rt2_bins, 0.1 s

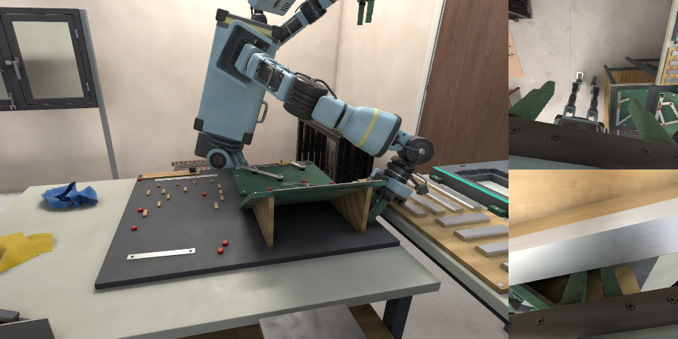R 385 -618 31, -49 -13 -86, 26 -96 0, 21. L 483 16 556, 0 0 -100, 0 -100 0, 110. Base. Camera 125 -1324 445, -6 92 -38, 100 6 0

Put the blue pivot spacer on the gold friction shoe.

0 130 128 132 128 128 128 255 128 128 128 128 128 128 0 128 128 128
